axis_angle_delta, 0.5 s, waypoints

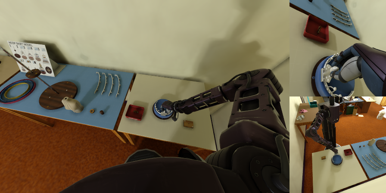R 400 -205 113, 0 1 -100, 82 58 1, 8, tips 12 27 104, 19 47 105, 6 48 105, -9 35 47, -18 35 43. Base. Head -10 56. Camera 121 -17 753, 55 -9 -83, -17 -99 0

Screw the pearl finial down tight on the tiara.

position: -0.1 0.0 0.0; rotation: -0.01 0.01 -1.00 48.4; gripper: 0.0; thumb: 0.2 1.7 -0.6; index: -0.1 -0.4 -0.1; middle: 0.0 -0.6 -0.3; ring: 0.0 0.0 0.0; little: 0.1 -0.1 0.1
base: 0.0 0.0 0.0
head: 0.0 -0.1
